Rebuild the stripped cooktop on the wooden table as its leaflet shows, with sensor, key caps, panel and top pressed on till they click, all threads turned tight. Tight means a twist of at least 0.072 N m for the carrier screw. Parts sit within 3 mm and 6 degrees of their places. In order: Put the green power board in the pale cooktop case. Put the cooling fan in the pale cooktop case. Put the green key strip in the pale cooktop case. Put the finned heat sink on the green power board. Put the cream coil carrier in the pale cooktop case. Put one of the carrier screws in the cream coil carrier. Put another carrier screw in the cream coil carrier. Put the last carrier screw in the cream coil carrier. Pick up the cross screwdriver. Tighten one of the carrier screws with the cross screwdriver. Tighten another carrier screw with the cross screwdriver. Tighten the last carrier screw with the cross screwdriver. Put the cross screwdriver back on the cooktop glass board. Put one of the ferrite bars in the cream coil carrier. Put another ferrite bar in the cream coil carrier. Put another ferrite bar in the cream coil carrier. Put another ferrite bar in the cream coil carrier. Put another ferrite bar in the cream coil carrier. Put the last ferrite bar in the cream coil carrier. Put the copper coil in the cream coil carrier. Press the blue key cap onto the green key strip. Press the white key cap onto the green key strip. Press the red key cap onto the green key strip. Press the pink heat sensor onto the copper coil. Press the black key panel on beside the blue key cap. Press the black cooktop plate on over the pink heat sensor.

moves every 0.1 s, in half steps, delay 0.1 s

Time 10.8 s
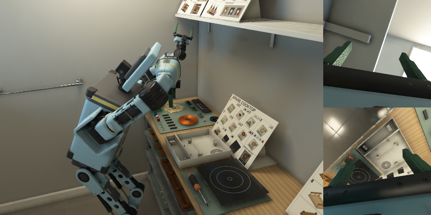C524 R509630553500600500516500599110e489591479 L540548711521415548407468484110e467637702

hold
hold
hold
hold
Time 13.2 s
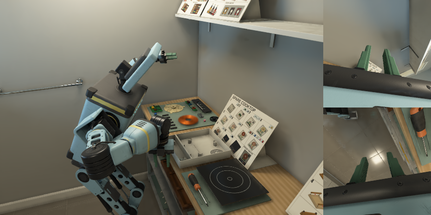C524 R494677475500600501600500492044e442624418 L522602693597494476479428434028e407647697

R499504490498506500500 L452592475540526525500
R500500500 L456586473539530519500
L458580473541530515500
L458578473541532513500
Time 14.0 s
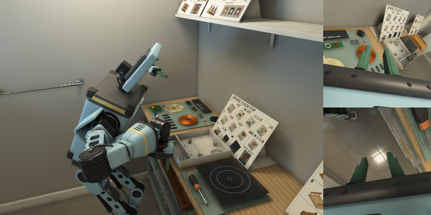C524 R494678472500600500599500487044e439626417 L502638683576540449457472414028e401660691

L464572495541534509500
L466572500541532511500
L464572507539532513500
L465572513539532515500
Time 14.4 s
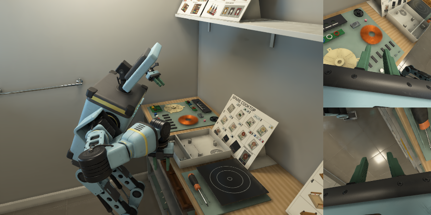C524 R494678472500600500599500487044e439626417 L494654682559561447437493423028e400661690

L465572519539530517500e500494502
L464572525539528519500
L464568531540528521500
L464566535540526523500
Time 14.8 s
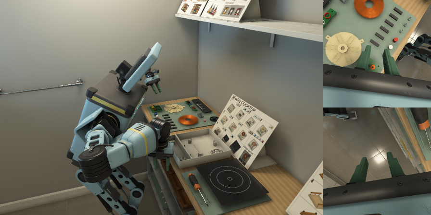C524 R494678472500600500599500487044e439626417 L486670687538582457421505439028e399659690

L467564538540526523500
L467560542540526523500e498480504
L469558544540524523500e498464504
L477550540535522520500e498452504
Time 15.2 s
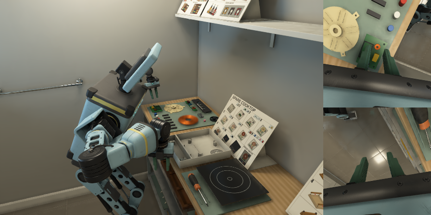C524 R494678472500600500599500487044e439626417 L479684696516596478409505458028e398654691

L482542533531522518500e502460506
L488532525523518512500
L493522519517512509500
L497512510510506503500
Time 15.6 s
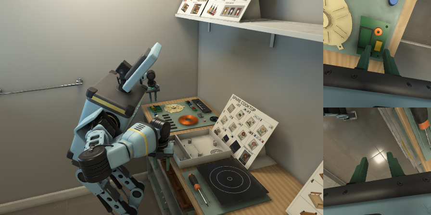C524 R494678472500600500599500487044e439626417 L475693702502600498404501473028e398646692

hold
L498500500500500500500
hold
L500504500
L494520502498498502500
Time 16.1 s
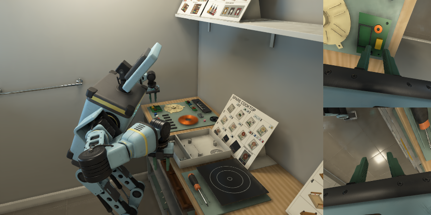C524 R494678472500600500599500487044e439626417 L475694703501600500403501475028e398645692

L490536505496498504500
L492546505e500514498
L498550502
L500546500
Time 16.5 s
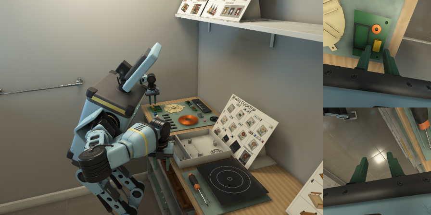C524 R494678472500600500599500487044e439626417 L473701704499600499403499474028e398647692

L500536500
L500520500
L500506500
hold
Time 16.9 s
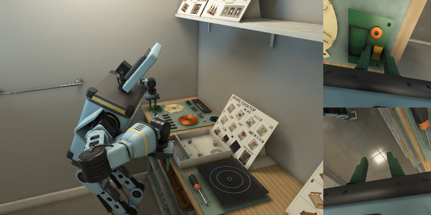C524 R494678472500600500599500487044e439626417 L473709704499600499403499474028e398648691

L500500500
L500500500500500500472
hold
hold
hold
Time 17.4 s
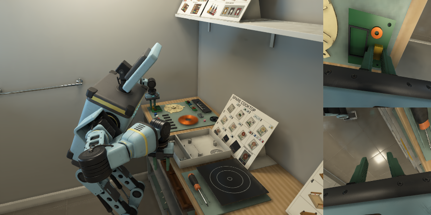C524 R494678472500600500599500487044e439626417 L473709704499600499403499474017e398648691

L500496500
L502472500e498496500
L504444496e502494502
L516432477e513490509
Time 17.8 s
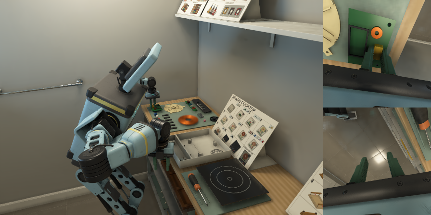C524 R494678472500600500599500487044e439626417 L474705704499600499403499474017e398647691

L535436455e529488520
L552460436e546492529
L563486423e567494535
L568496415e579494538
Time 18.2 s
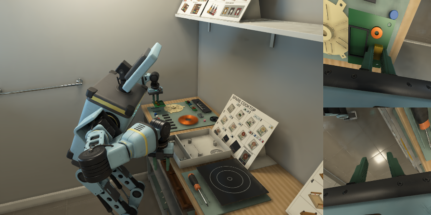C524 R494678472500600500599500487044e439626417 L482694693499600499403499474017e404645695

Re500502500 L568500411498498498500e587494534
L564502409e592494529
L558500410e604496523
L558498408e610488518
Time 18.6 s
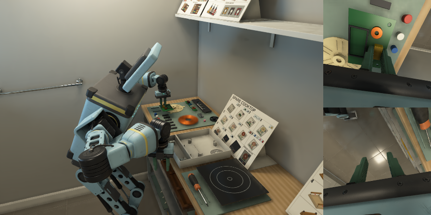C524 R494678472500600500599500487044e439626417 L497693673499600499404499473017e423644703

L557502406e617490512
L553500402e622492501
L549500402
L545500403
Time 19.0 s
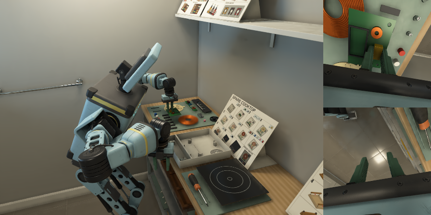C524 R494678472500600500599500487044e439626417 L509693652499600499404499473017e449642706

L545498401
L541500399498498500500
L537500397e617488448
L535500397e612484436
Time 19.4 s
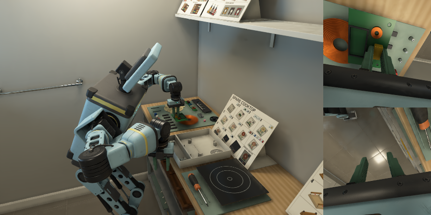C524 R494678472500600500599500487044e439626417 L518694630499600499404499472017e477640699

L535498395
L531500396
L527500396
L523500394
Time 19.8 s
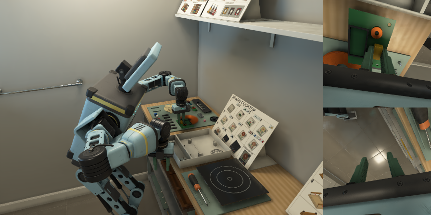C524 R494678472500600500599500487044e439626417 L525694607499600499404499472017e501638683

L519500394e570494409
L516500393e561490405
L516498393
L512498393498498500500
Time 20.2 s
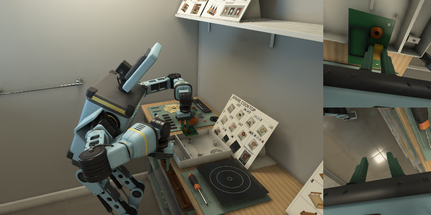C524 R494678472500600500599500487044e439626417 L530694583499600500404499472017e517637662

L508502393
L507510403
L506520417e518506420
L504532448
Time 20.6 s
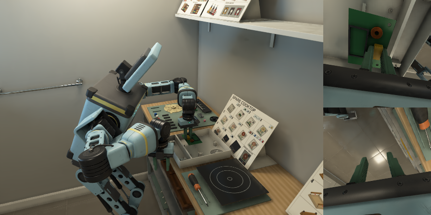C524 R494678472500600500599500487044e439626417 L532695560499600499404498471017e526638640

L503536480
L502524496
hold
hold
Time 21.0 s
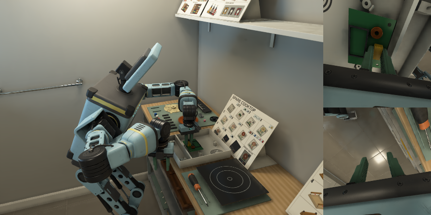C524 R494678473500600500599500487044e439626417 L532701555499600499404499471017e527641633

hold
L498514504502500500500
L498528506504500498500
L498530504
L498522500
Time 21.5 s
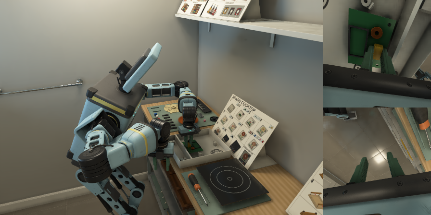C524 R494678472500600500599500487044e439626417 L532704556500600500404500471017e527643633

L500520500
L500518500
L500510502
hold
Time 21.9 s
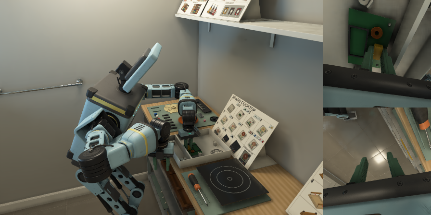C524 R494678472500600500599500487044e439626417 L532709556500600501404500471017e527645632

hold
L500502500500500500510
L500502500500500500509
hold
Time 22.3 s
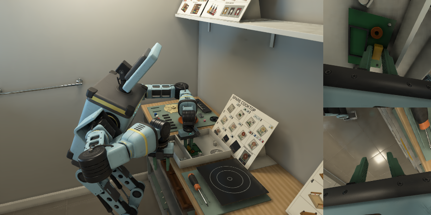C524 R494678472500600500599500487044e439626417 L532710556500600501404500471027e527645632

hold
L500494500
L500472500
L502446504500498500500e500466504
L512432521500490500500e497458518
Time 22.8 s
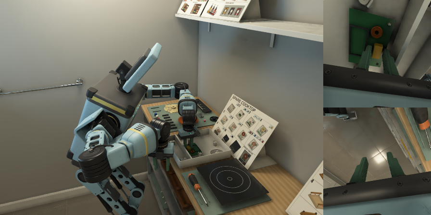C524 R494678472500600500599500487044e439626417 L532707556500600500404500471026e527644633

L523434542500480500500e493464539
L535458568500470500500e486478561
L544484587500462502500e481492574
L551498595500458502500e477498576
